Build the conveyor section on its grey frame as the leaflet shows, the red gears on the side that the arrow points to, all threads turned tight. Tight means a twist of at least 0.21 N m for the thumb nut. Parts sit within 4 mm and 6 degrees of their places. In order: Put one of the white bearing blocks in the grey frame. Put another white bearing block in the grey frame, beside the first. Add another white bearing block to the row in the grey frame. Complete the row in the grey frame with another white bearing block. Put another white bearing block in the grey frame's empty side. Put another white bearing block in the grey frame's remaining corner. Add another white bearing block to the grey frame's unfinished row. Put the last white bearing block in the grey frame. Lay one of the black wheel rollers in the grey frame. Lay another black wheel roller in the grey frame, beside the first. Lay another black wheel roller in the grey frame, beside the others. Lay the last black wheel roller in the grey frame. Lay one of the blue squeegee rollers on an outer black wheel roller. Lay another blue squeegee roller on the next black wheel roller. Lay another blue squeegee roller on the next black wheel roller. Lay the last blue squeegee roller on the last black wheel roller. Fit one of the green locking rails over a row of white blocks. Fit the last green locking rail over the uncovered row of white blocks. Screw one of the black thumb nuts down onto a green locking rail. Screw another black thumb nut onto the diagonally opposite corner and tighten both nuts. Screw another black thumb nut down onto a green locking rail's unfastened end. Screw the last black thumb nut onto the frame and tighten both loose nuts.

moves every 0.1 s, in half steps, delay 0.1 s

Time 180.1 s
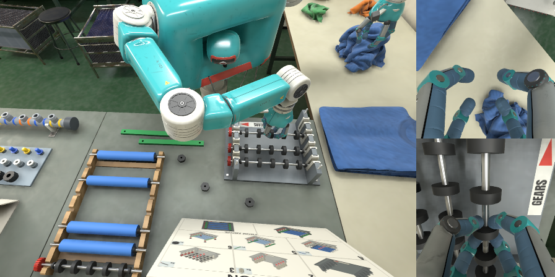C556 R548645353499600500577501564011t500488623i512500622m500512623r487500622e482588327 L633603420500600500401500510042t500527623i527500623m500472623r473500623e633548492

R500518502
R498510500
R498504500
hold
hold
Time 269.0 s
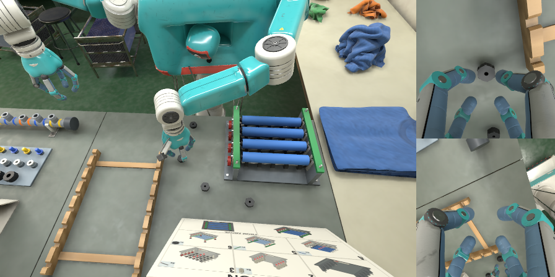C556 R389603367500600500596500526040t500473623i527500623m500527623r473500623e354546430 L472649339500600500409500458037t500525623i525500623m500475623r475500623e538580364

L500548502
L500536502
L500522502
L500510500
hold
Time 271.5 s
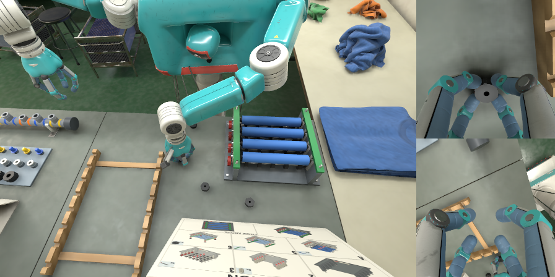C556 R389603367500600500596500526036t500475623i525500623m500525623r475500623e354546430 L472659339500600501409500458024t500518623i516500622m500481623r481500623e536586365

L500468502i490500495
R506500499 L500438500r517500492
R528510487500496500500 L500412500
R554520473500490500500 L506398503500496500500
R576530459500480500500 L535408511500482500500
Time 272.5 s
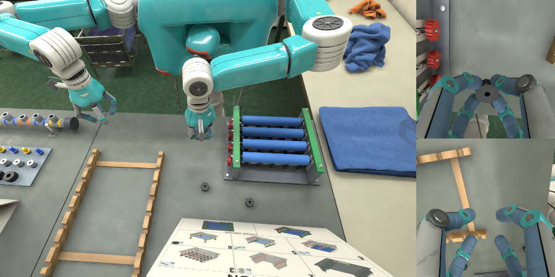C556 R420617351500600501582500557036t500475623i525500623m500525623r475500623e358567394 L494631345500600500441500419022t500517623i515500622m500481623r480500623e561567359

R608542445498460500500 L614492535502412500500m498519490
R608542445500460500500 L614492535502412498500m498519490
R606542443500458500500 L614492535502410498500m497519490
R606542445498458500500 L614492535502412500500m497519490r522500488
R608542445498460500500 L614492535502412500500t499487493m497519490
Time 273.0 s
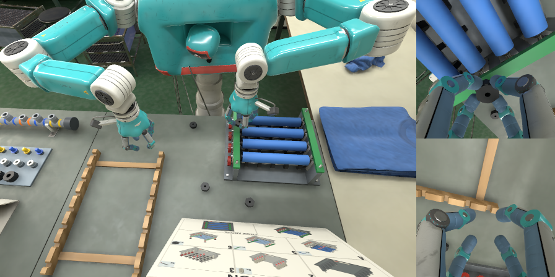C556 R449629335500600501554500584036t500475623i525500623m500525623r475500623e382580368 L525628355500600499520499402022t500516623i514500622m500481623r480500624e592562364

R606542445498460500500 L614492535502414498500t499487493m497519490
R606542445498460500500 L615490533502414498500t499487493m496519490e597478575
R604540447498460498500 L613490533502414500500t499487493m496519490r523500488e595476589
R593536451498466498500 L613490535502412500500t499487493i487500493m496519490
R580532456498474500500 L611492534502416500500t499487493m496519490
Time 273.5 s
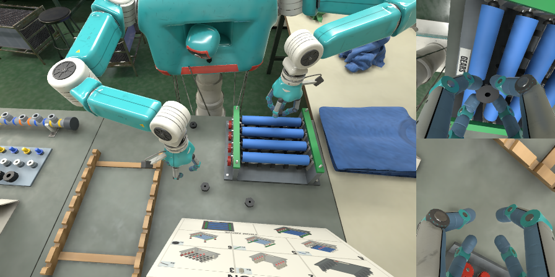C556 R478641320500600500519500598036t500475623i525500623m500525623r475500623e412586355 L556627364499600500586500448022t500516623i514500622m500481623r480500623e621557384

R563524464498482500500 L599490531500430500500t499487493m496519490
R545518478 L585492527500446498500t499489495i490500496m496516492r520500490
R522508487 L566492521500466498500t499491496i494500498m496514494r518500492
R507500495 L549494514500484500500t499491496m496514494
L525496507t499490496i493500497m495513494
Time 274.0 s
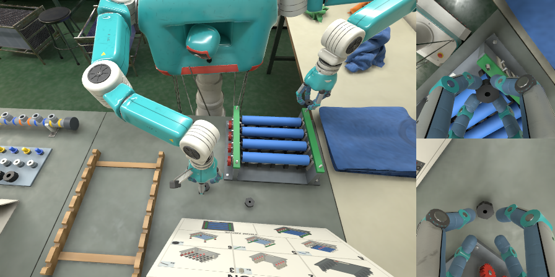C556 R491647313500600500509500600036t500475623i525500623m500525623r475500623e432588355 L580625371500600500600500498022t500517623i515500623m500481623r480500624e637554410

L508496503m495514494r518500491
Lt499490495m495514493r519500490
Lt499490495m495514494
R500500502 L500500502500498498500t499488494i490500495m495516492r523500487
R501516504502498500500 L501510510499482496500t499483490i483500490m495523487r529500482
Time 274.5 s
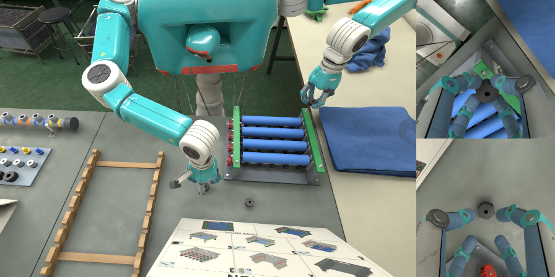C556 R491647312500600500509500600036t500475623i525500623m500525623r475500623e432588355 L582625372500600500600500499023t500517623i515500623m500481623r480500623e638553414

R501534504 L500522516497468494500t499482490i482500489m495524486r529500481
R501546504 L499522510499466496500t499483490i482500490m495524486r530500481
R500546502 L496514499500472498500t499483491i483500491m494524486r528500483
R500536502 L494508497500482500500t499483490i484500491m494524486
R502522500 L496504499t499483491m494524486
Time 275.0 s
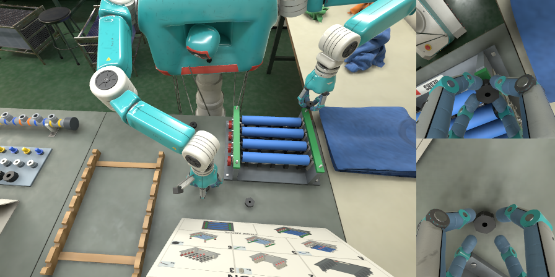C556 R491658313500600501508499600036t500475623i525500623m500525623r475500623e434594356 L581630373504600499597496524021t500516623i514500622m500482623r480500623e637555411

R500510502 L498504500t499483491m494524487
L498504500t499483491i484500492m494524487
L498506500t499483491m494524486r529500482
L500506500t499483491i485500492m494524487
L500506502t499483491m494524487
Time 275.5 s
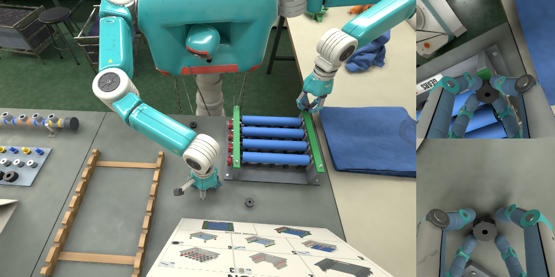C556 R491660313500600501508499600036t500475623i525500623m500525623r475500623e435595356 L581632373504600499597497525021t500516623i514500622m500482623r480500623e637556410

L500506502t499483491m494524486
L500504502500506500500t499483491m493524486
L500500500498518500500t499482490i483500491m493525485r529500481e498492500
L502500500498556500500t499480488i480500488m494528482r532500478
L502500500500594498500t499478486i477500486m494530479r534500475
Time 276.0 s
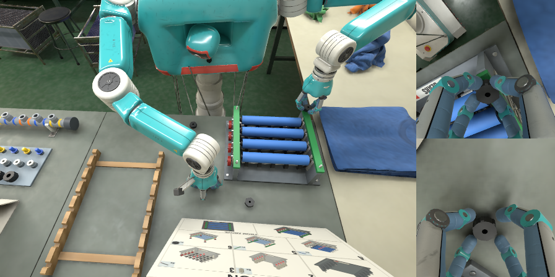C556 R491660313500600500508500600036t500475623i525500623m500525623r475500623e435595356 L581633373504600498599497514021t500516623i514500622m500482622r480500623e637556410

L502500500500614498500t498477485i476500485m494532478r536500474
L502500498500618500500t498477485m494531478
L502500498498618500500t498477486m494531479
L502500498498618500500t498477486i477500486m494531479e501496508
R500498500 L502500498498618500500t498477486m493531479
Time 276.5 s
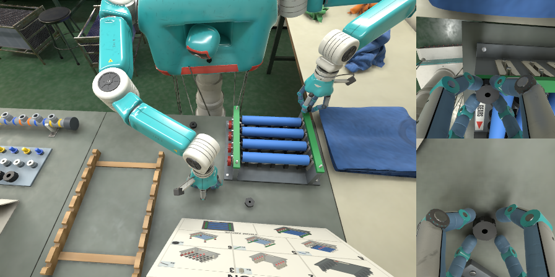C556 R491660313500600500508500600036t500475623i525500623m500525623r475500623e435595356 L582633373500600496561497421020t500516623i514500622m500482622r480500623e638557412

L500500498498618500500t498477486i478500486m493531479
L500500498498618498500t498477486m493531479
L499500496500618498500t498477485m493531478
L498500498500618500500t498477486m493531479e497498494
L498500498498618500500t498477486m493531479
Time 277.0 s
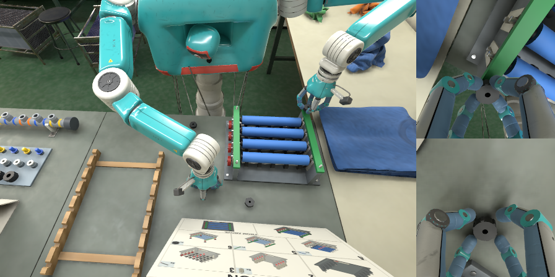C556 R491660313500600500508500600036t500475623i525500623m500525623r475500623e435595356 L582633372497600499457497410020t500516623i514500622m500482622r480500623e638556413

L498500498498616500500t498477486i478500487m493531479
L496500499498618500500t498477486m493531479
L496500499498618500500t498477486i479500487m493531479
L496500499500620500500t498477485m493531478r536500473e494498485
L496500501500618498500t498477485m492531478
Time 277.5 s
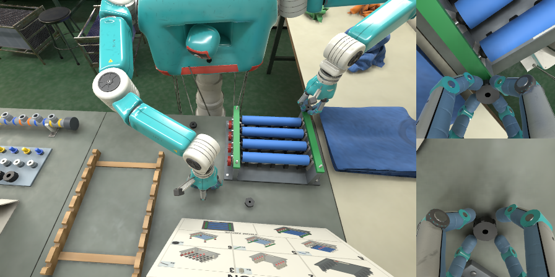C556 R491660313500600500508500600036t500475623i525500623m500525623r475500623e435595356 L581633371497600502400497497020t500516623i514500622m500482622r480500623e638557411

L496500501498618500500t498477485m492531478
L498500502498618500500t498477485m492531478
L498500504498618500500t498477486m492531479
L498500504500618500500t498477486i480500488m492531479e497498492
L499500504500618500500t498477486m492531479
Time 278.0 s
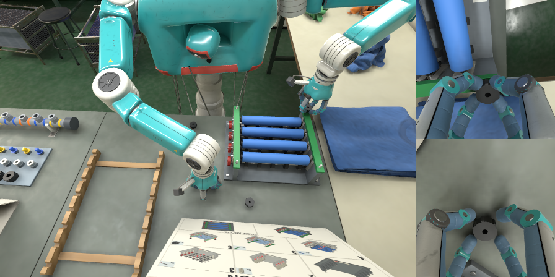C556 R491660313500600500508500600036t500475623i525500623m500525623r475500623e435595356 L580633372501600504452497588020t500516623i514500622m500482622r480500623e637557408

L499500504500618500500t498477486m492531479
L499500504500618500500t498477485m492531479
L501500504498618500500t498477485m492531479
L501500504498610500500t498477486m492531479e501496504
L502500502500570500500t498477486m491531479
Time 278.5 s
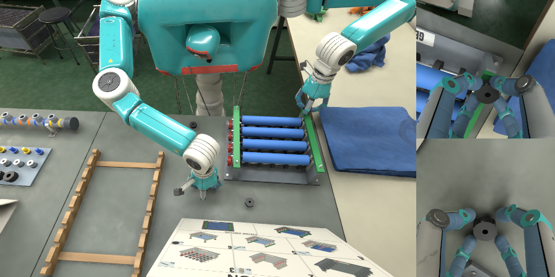C556 R491660313500600500508500600036t500475623i525500623m500525623r475500623e435595356 L580633373504600501556497583020t500516623i514500622m500482622r480500623e636557408

L500500500500526500500t498477486i481500489m491531479
Lt498477486m491531479
Lt498477486m491531479
Rt500505500i496500500m500496500r503500500 L500500500t498482490i485500492m496526485r529500481
Rt500506500i495500500m500495500r504500500 L500498500500494502500t499494497i495500498m497509496r511500495
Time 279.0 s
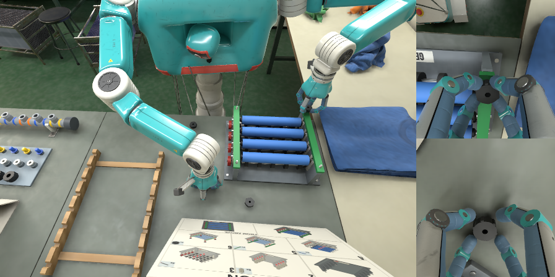C556 R491660313500600500508500600036t500475623i525500623m500525623r475500623e435595356 L580633373504600501572497570020t500516623i514500622m500482622r481500623e636557408

Rt500506500r504500500 L502498498500490502500t500501500i501500500m500499500r499500500
Rt500506500i495500500m500495500r504500500 L502498498499488504500t500502500i502500500m500498500r498500500
Rt500506500i495500500m500495500r504500500 L502498498499480504500t500503500i503500500m500497500r498500500
Rt500501500i497500500m500495500r505500500 L504498499498444504500t500503500i503500500m500497500r497500500
Rt500504498i495500498m500495498r505500498 L504496499498406504500t500507500i508500500m500493500r494500500
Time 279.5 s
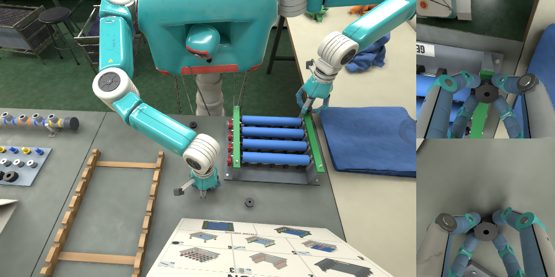C556 R491660313500600500508500600024t500483624i520500624m500520624r479500623e435595356 L581633372501600501560499580027t500519623i518500623m500479623r477500623e637557409

Rt500509495i487500494m500487494r512500494 L502496498500388502500i508500500m500495500r495500500
Rt500515492i480500489m500481489r519500490 L500498500502384502500i508500499m500498500r499500500e496496498
Rm500481489r519500490 L498498502500382500500i503500500
R500492502 L500496502500382500500
R500468502 L500498502500384502500i499500501
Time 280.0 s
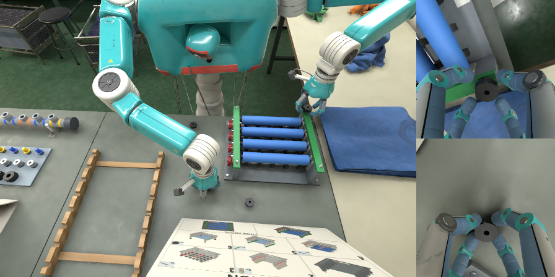C556 R491660313500600501508499600021t500484623i519500623m500519623r481500623e435595356 L581633372501600500459500591038t500526623i527500623m500475623r474500623e637556410

R502438502500498498500t500512494 L500498502500384502500
R507412505500492498500e489452489 L499496504502384500500i499500500e498496500
R517400508500480500500e504442488 L500496502502384500500m500499500
R546408520500456502500 L500498500500384500500
R577422532500434500500 L502498502500384500500
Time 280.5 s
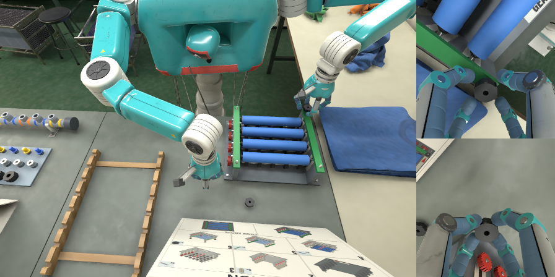C556 R494640314500600500496500600021t500485623i518500623m500519623r481500622e433586354 L581633372500600500400500505038t500526623i526500623m500475623r474500623e637556410

R586438535500430500500 L502498502500382500500
R575452530500440500500 L500498502500384500500
R559464524500456500500 L498498502500386500500e502498500
R544474520500470500500 L500498502500384502500
R525486511500486500500 L500496502500382502500
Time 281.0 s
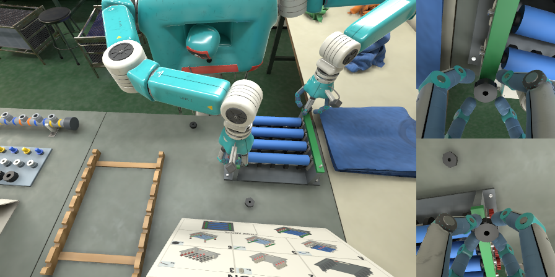C556 R514627322500600501446500584021t500485623i518500623m500519623r481500622e450577356 L581633372500600500450500413039t500526623i526500623m500474623r474500623e637557410

R507494505 L500496502502382500500e498496498
L500498502502384500500
L500498500500384500500
R500496500498500500500 L500498502500384500500
L500496502500384500500
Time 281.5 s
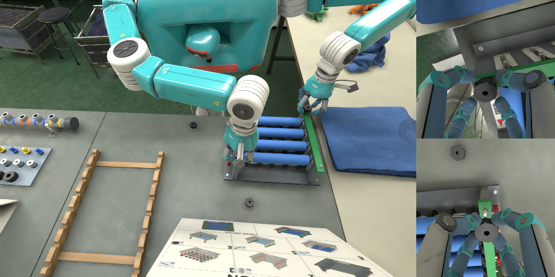C556 R516626323500600501443500582021t500485623i518500623m500519623r481500622e453576357 L581633372500600500555500417039t500526623i526500623m500474623r474500623e637556411

L500498502502384500500e498496498
R500498502i482501491r518501491 L500498502502382502500
Ri482501490r518501490 L500498500500384500500
Ri482502490r518502490 L500498502500392500500
Ri482502490r518502490 L500496502500432500500
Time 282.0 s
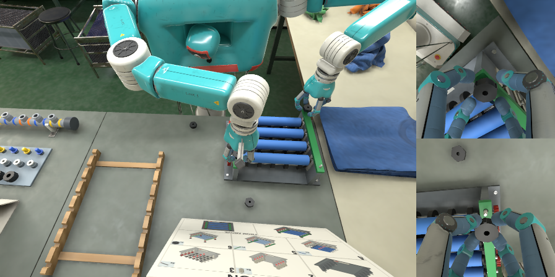C556 R516626322500600500442500582021t500485623i518500622m500519623r481500622e453575357 L581633372500600500600500510039t500526623i526500623m500474623r474500623e637556410

Rt500511494i482502491r518502491 L500496502
Ri482502491r518502491 L500498502500496500500
Ri482502491r518502491
Ri482502491r518502491
R500500502502496500500t500513493i478502488m500476486r522502488 L500498502500502500500t500496500i496500500m500503500r504500500
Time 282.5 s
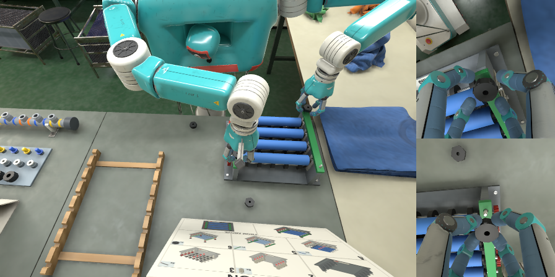C556 R516626322500600500442500582021t500485622i518500622m500519623r481500622e453576357 L581633372500600500595500530039t500526623i526500623m500474623r474500623e637557410

R502510500504480501500t500520488i470502480m500468478r530502480 L500498502500506500500t500495500i495500500m500504500r505500500
R504520501506464503500t500521487i469502479m500467476r531502479 L500498500500510500500t500495500r505500500
R502524500504462502500i470502479m500466476r531502479 L500496500500510500500t500495500i495500500m500504500r505500500
R502522502500468500500t500518488i472502481m500466476r531502479 L500496502500518500500t500495500i495500500m500504500r505500500
R500516502498482500500i472502481r531502478 L500496502498556500500t500495500i499500500m500504500r505500500e496492499
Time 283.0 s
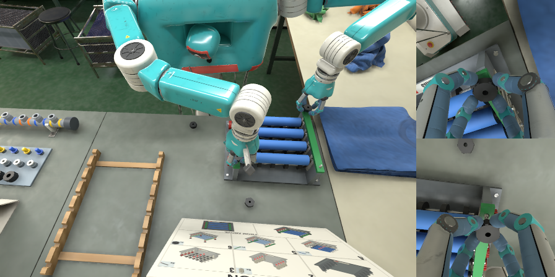C556 R516631322499600503425497566019t500487622i516500621m500520623r482500622e455578358 L581633372500600500597500523028t500519623i521500623m500478623r480500623e637557410

R500514502i472503481r531503478 L500498502498596500500t500499500m500504501r500500499
R500510502i472503481r531503479 L500498502498614500500i501500499m500504500r500500499
R500510502t500518489i472503481r531503479 L500498502498618500500m500505500
R498504502500506500500i472503481r531503479 L500498502498620498500t500494498i492500497m500507497r509500497
R498500504500518500500i472504481r531503479 L499498504498620498500t500484492i479500490m500520489r522500489
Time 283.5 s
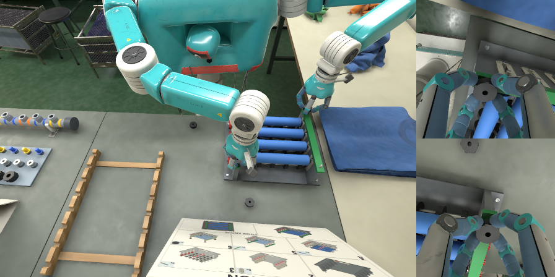C556 R517634322499600502421498562019t500487622i516500621m500520623r482500622e455580358 L581633372500600500576500435023t500518624i522500623m500482624r480500623e637556411

R498500504500556500500i473504482r531504479 L500498502498618498500t500477486i469500481m500530479r532500480e500496500
R496500503500596500500i473504482r531504479 L500498502498618498500t500476484i467500478m500532476r534500477
R496500503500614500500t500518489i473504482m499466476r531504479e492502497 L500496502498620500500
R496500503500618500500i473504482m499466476r531504479 L501496504498620500500t500477485m500531477
R497500506500620500500i473504482m499466476r531504479 L502496502498618498500m500531478
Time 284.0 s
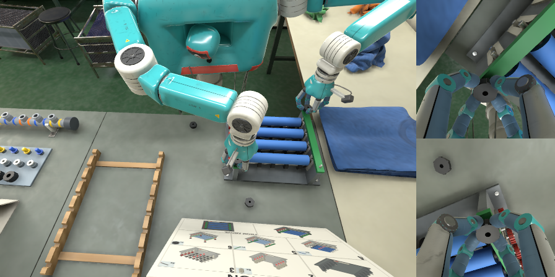C556 R516634322500600503482497598019t500487622i516500621m500520623r482500622e455580358 L581634372499600499474499403019t500516623i518500622m500484622r482500623e637556411

R497500506500620500500i473504481m499466475r531504478 L502496502498618498500
R497500506500618500500i473504481m499466475r531504478e486506496 L502496502498618500500
R499500506500618500500t500517489i473504481m499466475r531504478 L502496502498618500500e498494502
R501500506500620500500i473505482m499466475r531504478 L502496502498620498500
R501500506500620500500i473505482m499466475r531504478 L502496502498618498500
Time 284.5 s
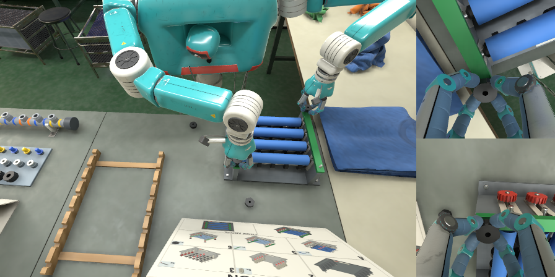C556 R515634322502600501580497560019t500487622i516500621m500520622r482500622e452582357 L581634372499600500402499481019t500516623i519500622m500484622r482500623e638556411

R501500506500618500500t500517490i473505482m499466476r531505478 L502496500498618500500
R503500506500620500500i473505482m499466476r531505478e500504500 L502496500498620500500
R503500504500620500500i473505482m499465475r531505478 L502496500498620498500
R503500504500620500500i473505482m499465475r531505478 L502496500498620498500
R504500502500618500500i473505482m499465475r531505478 L502496500500618500500e500496500
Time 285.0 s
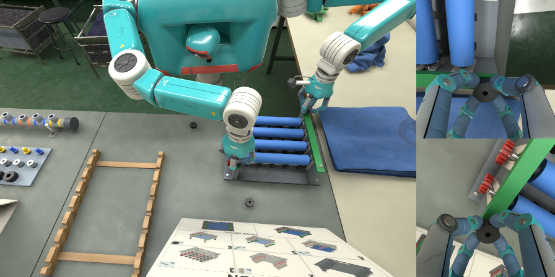C556 R515634323502600499589498455019t500487622i516500621m500520622r482500622e450583357 L581634372500600500441500581019t500516623i519500622m500484622r482500623e638557411

R506500503498618500500t500516490i473505482m499465475r531505478 L500496500500618500500
R504500502498620500500i473505483m499465475r531505478 L500496500498618500500
R504500501500620500500i474506483m499465475r531505478e514502504 L500496500498618500500
R504500499500620500500i474506483m499465475r531505478 L500496500498620500500
R504500499498618500500i474506483m499465475r531505478 L500496500498610500500e496496498
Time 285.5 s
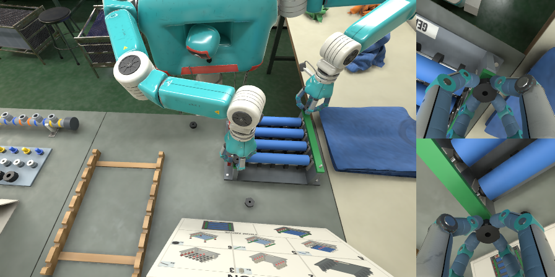C556 R516634324499600498500498400019t500487622i516500621m500520622r482500622e452585358 L581634372500600501546499589019t500516622i519500622m500484622r482500623e637557411

R502500498498618500500t500516491i474506483m499465475r531505478 L500496500498568500500
R502500498500620498500i474506483m499465475r532505477 L498496500500526500500
R500500498500620498500i474506483m498465475r532506477
R500500498500620500500i474506483m498465475r532506477
R498500498500618502500i474506483m498465475r531506477e509502505
